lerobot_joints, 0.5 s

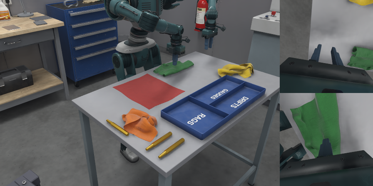R joints 84 9 -112 110 -103 70 14, 299 18 43, -2 0 -100, 100 0 -2, 0. L joints 86 73 -106 126 -103 74 55, 344 297 92, 1 0 -100, 0 -100 0, 33. Torso joints 470. Base. Camera 1262 -1114 665, -66 57 -49, 66 75 -2
{"right_j1.pos": 84.3, "right_j2.pos": 9.0, "right_j3.pos": -112.4, "right_j4.pos": 110.3, "right_j5.pos": -102.9, "right_j6.pos": 69.9, "right_j7.pos": 14.4, "right_grip.pos": 0, "left_j1.pos": 86.4, "left_j2.pos": 73.2, "left_j3.pos": -106.2, "left_j4.pos": 125.8, "left_j5.pos": -103.1, "left_j6.pos": 74.4, "left_j7.pos": 54.8, "left_grip.pos": 30, "t1.pos": 469.6, "forward.pos": 0.0, "left.pos": 0.0, "turn_left.pos": 0.0}

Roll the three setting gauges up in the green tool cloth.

{"right_j1.pos": 84.1, "right_j2.pos": 9.0, "right_j3.pos": -112.6, "right_j4.pos": 110.1, "right_j5.pos": -103.2, "right_j6.pos": 69.7, "right_j7.pos": 14.4, "right_grip.pos": 0, "left_j1.pos": 86.4, "left_j2.pos": 73.2, "left_j3.pos": -106.2, "left_j4.pos": 125.8, "left_j5.pos": -103.1, "left_j6.pos": 74.4, "left_j7.pos": 54.8, "left_grip.pos": 30, "t1.pos": 469.6, "forward.pos": -0.2, "left.pos": 0.0, "turn_left.pos": 0.0}
